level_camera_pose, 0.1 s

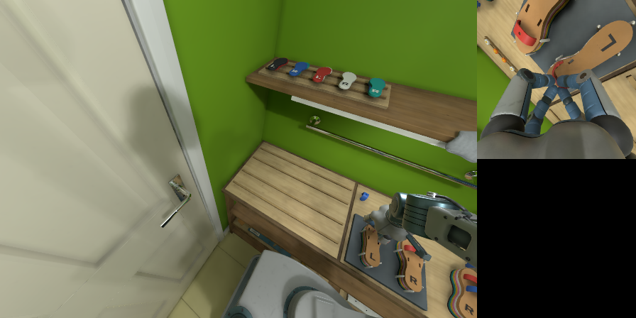R 540 627 181, 38 92 8, -77 27 57, 12, tips 0 -16 155, 14 0 155, 0 15 155, -9 0 153. Base. Camera 1496, 0 77 64, 100 0 0
R635657295538592508423527557012t500500500i500500500m500500500r500500500 B500500500

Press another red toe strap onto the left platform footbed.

R636659296538593504423529558000t500503499i493500497m500493497r501500500
